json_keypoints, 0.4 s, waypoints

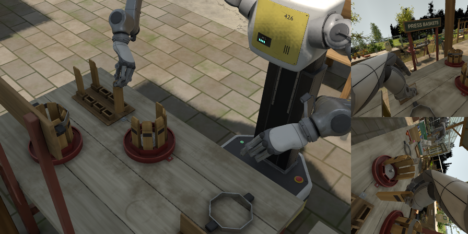R 652 -328 210, 57 -6 -82, 9 100 -1, 5, tips 18 45 132, 26 67 134, 7 66 133, -11 75 131. L 646 291 302, 21 -51 -83, -93 17 -33, 24, tips 14 -22 134, 17 -79 135, 7 -47 80, -11 -44 71. Base. Camera 1287 653 1048, -52 -54 -66, -72 69 1
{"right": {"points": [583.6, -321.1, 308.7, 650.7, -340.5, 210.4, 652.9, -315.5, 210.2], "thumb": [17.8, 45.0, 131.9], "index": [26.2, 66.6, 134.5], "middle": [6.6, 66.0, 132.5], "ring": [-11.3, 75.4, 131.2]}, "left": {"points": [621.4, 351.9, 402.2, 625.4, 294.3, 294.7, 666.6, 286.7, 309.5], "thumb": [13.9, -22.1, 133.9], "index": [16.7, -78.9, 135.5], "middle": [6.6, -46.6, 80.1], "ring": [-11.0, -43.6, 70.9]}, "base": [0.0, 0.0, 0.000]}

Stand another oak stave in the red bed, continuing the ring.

{"right": {"points": [610.2, -296.9, 308.4, 675.1, -277.3, 208.8, 666.4, -259.3, 208.7], "thumb": [20.6, 59.0, 126.2], "index": [24.9, 59.3, 132.2], "middle": [6.2, 58.9, 129.5], "ring": [-11.3, 75.9, 131.3]}, "left": {"points": [621.4, 351.8, 402.1, 625.2, 294.1, 294.6, 666.8, 286.4, 309.5], "thumb": [13.8, -22.7, 134.0], "index": [16.7, -78.4, 135.3], "middle": [6.6, -46.8, 80.4], "ring": [-11.0, -43.9, 70.6]}, "base": [0.0, 0.1, 0.000]}
